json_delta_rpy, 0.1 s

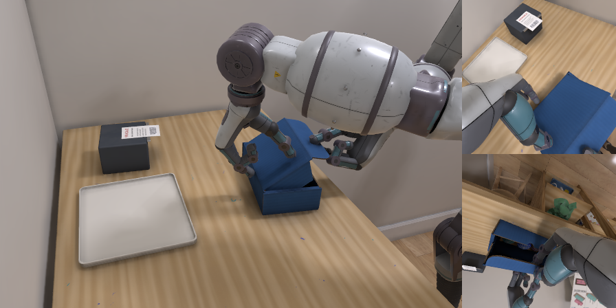R 597 -99 910, 99 -12 12, 15 29 -94, 0, tips 20 46 153, 35 60 153, 9 56 78. L 717 -98 892, -59 14 -79, -69 43 59, 55, tips 22 -2 153, 24 -102 156, 8 -54 93. Base. Camera 1017 542 1321, -29 -81 -50, -94 33 1

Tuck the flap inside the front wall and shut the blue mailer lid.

{"left": {"grip": 0.51, "index": {"index_x": 0.1, "index_y": -1.1, "index_z": 0.1}}}
